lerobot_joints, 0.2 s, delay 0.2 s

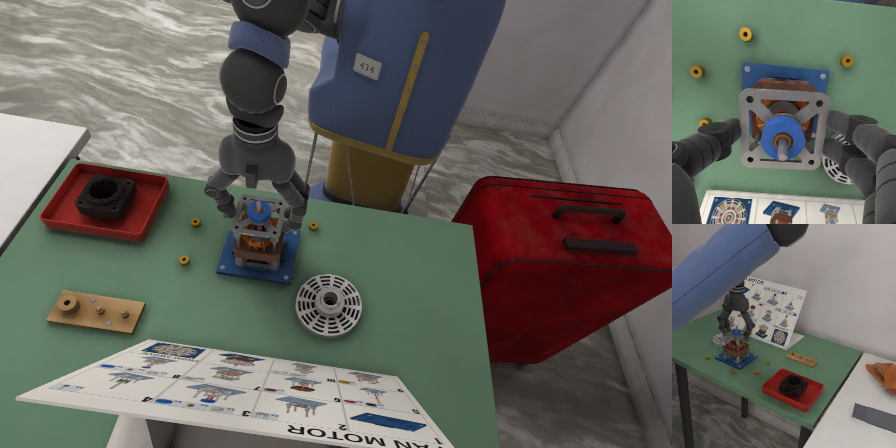R joints 139 31 -122 123 -64 32 75, 613 -121 127, 0 1 -100, -23 97 1, 79, tips 0 -52 177, 15 49 178, -15 49 178. Torso joints 443. Base. Camera 1002 61 688, -60 -7 -80, -29 95 13
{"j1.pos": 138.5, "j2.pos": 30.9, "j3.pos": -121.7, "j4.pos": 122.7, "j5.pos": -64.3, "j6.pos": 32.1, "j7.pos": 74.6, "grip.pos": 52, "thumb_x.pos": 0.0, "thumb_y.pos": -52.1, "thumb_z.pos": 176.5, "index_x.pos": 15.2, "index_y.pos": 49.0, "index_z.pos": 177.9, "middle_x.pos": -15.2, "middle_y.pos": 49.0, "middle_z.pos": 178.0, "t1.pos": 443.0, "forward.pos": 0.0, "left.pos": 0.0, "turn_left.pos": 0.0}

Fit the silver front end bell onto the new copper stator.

{"j1.pos": 138.0, "j2.pos": 30.9, "j3.pos": -121.7, "j4.pos": 122.9, "j5.pos": -64.1, "j6.pos": 31.5, "j7.pos": 74.8, "grip.pos": 42, "thumb_x.pos": 0.0, "thumb_y.pos": -35.4, "thumb_z.pos": 174.6, "index_x.pos": 15.2, "index_y.pos": 36.3, "index_z.pos": 176.9, "middle_x.pos": -15.2, "middle_y.pos": 36.2, "middle_z.pos": 177.0, "t1.pos": 443.1, "forward.pos": 0.0, "left.pos": -0.1, "turn_left.pos": 0.0}
